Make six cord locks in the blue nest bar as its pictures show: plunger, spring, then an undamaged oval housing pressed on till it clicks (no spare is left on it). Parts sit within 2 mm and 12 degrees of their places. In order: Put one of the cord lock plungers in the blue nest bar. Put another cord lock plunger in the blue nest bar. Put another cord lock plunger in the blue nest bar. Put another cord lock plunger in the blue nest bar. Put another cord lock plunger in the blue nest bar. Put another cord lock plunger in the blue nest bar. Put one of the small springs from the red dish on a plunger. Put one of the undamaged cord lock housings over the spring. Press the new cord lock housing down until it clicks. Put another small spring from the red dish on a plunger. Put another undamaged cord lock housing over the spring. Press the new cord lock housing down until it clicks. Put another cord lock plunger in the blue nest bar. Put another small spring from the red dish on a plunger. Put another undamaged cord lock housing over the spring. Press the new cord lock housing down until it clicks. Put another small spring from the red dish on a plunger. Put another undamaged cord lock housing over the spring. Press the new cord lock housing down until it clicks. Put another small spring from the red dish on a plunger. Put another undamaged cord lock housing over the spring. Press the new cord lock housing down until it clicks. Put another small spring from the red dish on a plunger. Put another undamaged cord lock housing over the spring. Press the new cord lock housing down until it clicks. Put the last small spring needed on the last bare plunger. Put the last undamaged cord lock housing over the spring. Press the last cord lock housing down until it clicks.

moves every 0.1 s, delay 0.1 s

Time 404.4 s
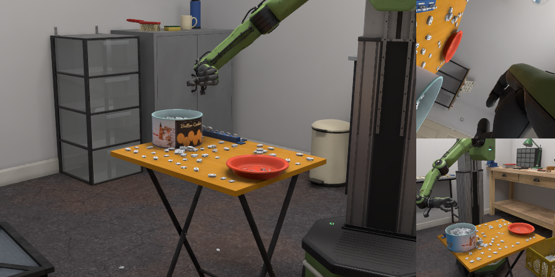C513 R490562692441510420580491441011t518529607i518565608m507544574r490541566e550509736

B500500575
B500500578
B500500579
B500500579
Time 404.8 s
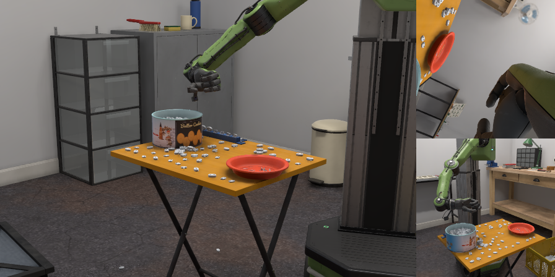C513 R495562656460510409591491460011t518529607i518565608m507544574r490541566e544509713

B500500576
B500500571
B500500564
B500500556
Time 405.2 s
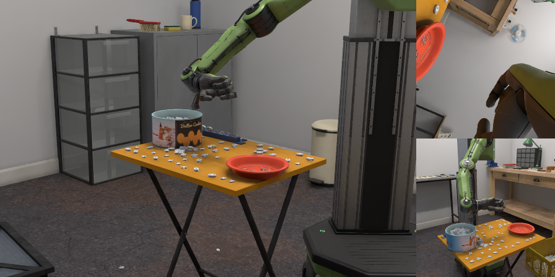C513 R507562621482510402598491481011t518529607i518565608m507544574r490541566e542509688

R500500501 B500500546
B500500535
B500500523
B500500511
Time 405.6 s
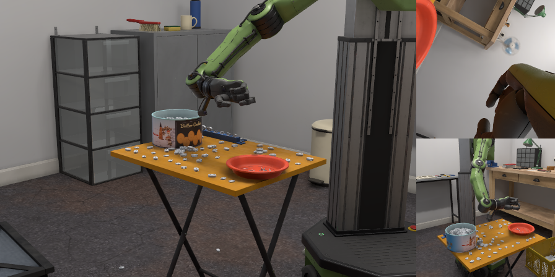C513 R519562601496510401599491495011t518529607i518565608m507544574r490541566e545509672

R499500502
hold
hold
hold
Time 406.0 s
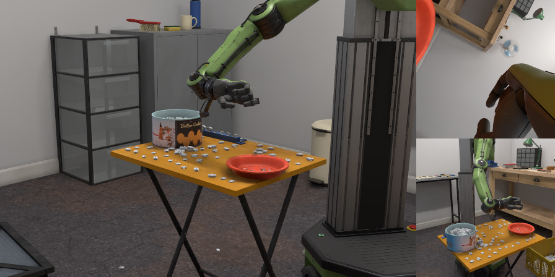C513 R521562599498510401600491497011t518529607i518565608m507544574r490541566e545509670

R500505498506502497500t500503500i500498500
R500512496512504493500t500505500i500495500
R501517495518506489500
R502519494522507487500i501495500
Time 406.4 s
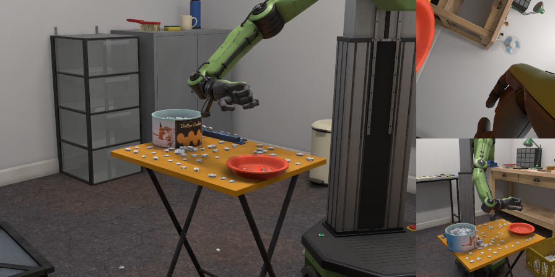C513 R521565598496518402599487493008t518531607i518563608m507544574r490541566e545509671

R503519494524508486500
R503518495524510486500t500501500
R504517496524511486500
R506515497523512486500t500500499i500497499
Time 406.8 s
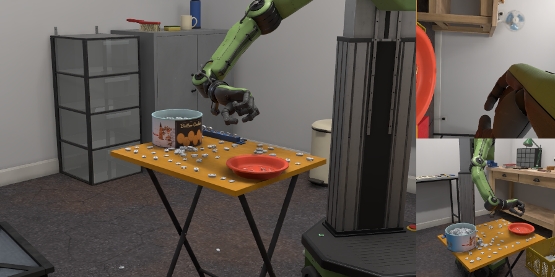C513 R521574597492551414592472474002t518534607i519559608m507544574r490541566e543505674

R507513498523513487500t500501500i499500500
R508511499523513487500t500502499i500497499
R510509500523514487500t500501500i500501500
R511508502522515488500
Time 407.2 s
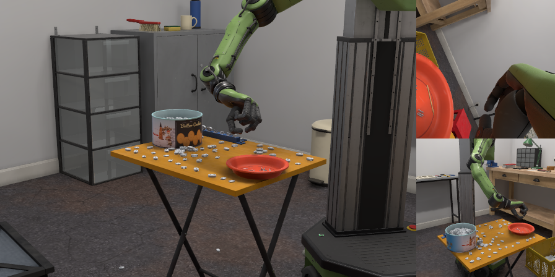C513 R524581596491578438579468448000t518535606i518557607m507544574r490541566e539499676

R511506503521516489500i500502501
R512504505521517489500
R514503507521518489500
R514502508520519490500
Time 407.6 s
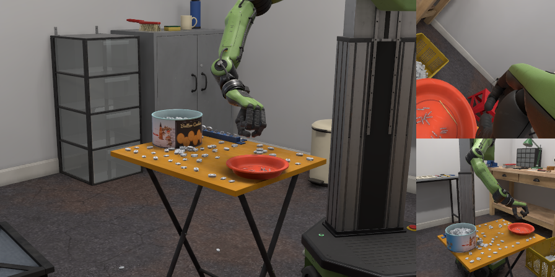C513 R529585599495594467558476422000t518536606i519558608m507544574r490541566e535491675

R512501507516516492500
R510500506512512495500
R506499503507506497500
hold
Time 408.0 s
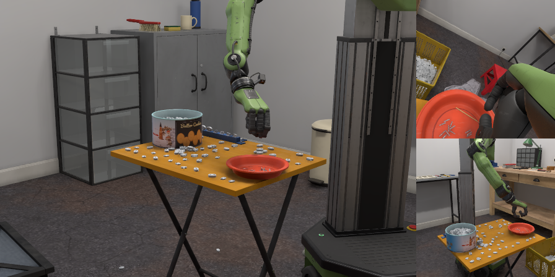C513 R534586603502600491536491407000t518536606i519558608m507544574r490541566e533483672

hold
R500500500
R500501500
R500505500e500506501
R500513500e500514501
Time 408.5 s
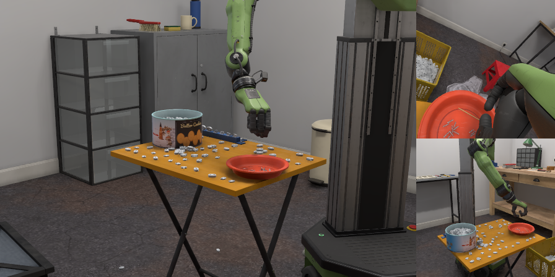C513 R535586603503600493534493406000t518536606i519558608m507544574r490541566e532482671

R500521500e501521502
R500526499e501526503
R500525499e501525502
R500521499e500521499
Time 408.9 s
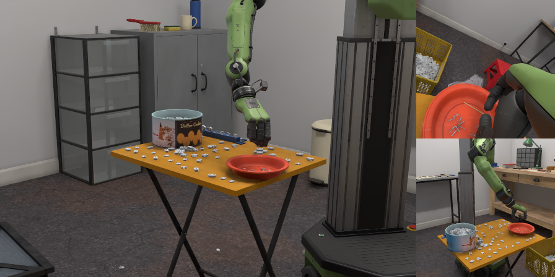C513 R535593603502600493534492406000t518536606i519558608m507544574r490541566e532490671

R500513499e500513498
hold
hold
hold
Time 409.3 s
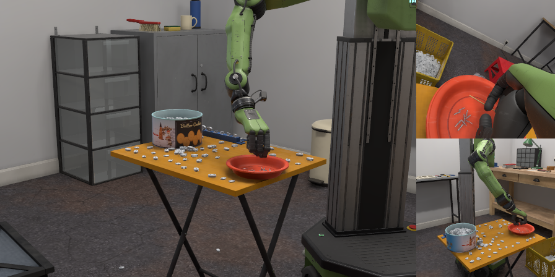C513 R535600603503600493534493406000t518536606i519558608m507544574r490541566e532496671

hold
hold
R501500500
R502500499
hold
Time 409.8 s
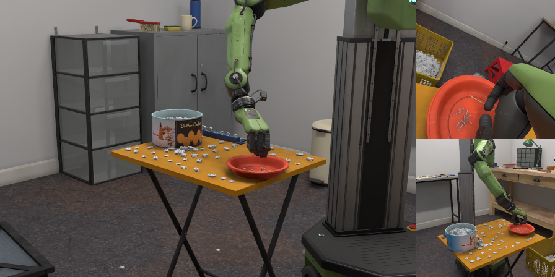C513 R535599603503600493534493406000t518536606i519558608m507544574r490541566e532495671

hold
hold
R500502500
R500509500e500510501
R500518500500501500500e500518501
